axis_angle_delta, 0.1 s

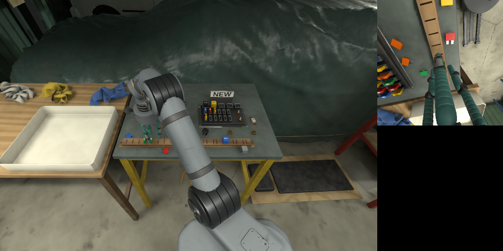R 555 344 64, 1 0 -100, -86 -51 0, 44. Base. Head 0 49. Camera 18 169 756, 66 0 -75, 0 -100 0

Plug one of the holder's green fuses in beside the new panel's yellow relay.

position: 0.1 0.1 -1.1; rotation: 0.00 -1.00 0.00 0.5
base: 0.0 0.0 0.0
